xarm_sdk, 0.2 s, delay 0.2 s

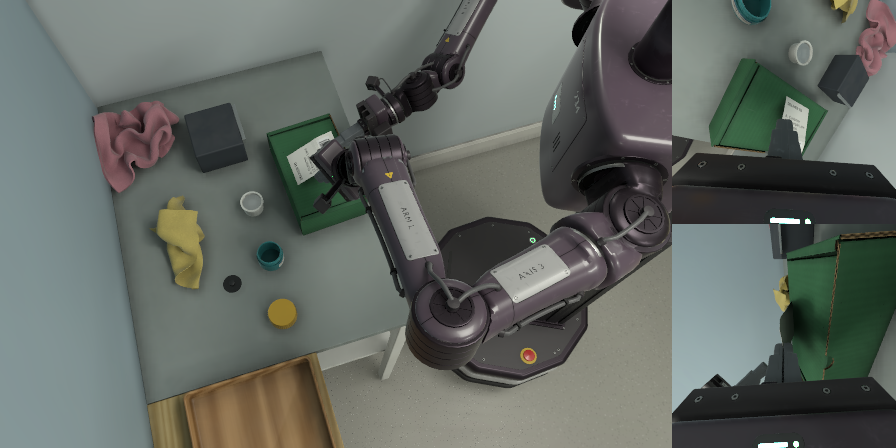R 526 -31 918, 74 64 -20, -18 -10 -98, 0. L 538 70 956, 46 -28 -84, 72 -44 54, 0. Base. Camera 404 610 1953, 8 -40 -91, -99 -17 -1
right.set_servo_cartesian([525.7, -30.6, 918.4, -101.7, 2.0, -49.9])
right.set_gripper_position(1)
left.set_servo_cartesian([538.4, 69.9, 955.5, 147.3, 0.1, 58.5])
left.set_gripper_position(0)
base.move(0.0, 0.0, 0.0)

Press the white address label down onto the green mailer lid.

right.set_servo_cartesian([524.8, -30.5, 889.8, -101.7, 2.0, -49.9])
right.set_gripper_position(0)
left.set_servo_cartesian([585.2, 33.9, 938.2, 147.1, 0.1, 58.4])
left.set_gripper_position(3)
base.move(0.0, 0.1, 0.0)
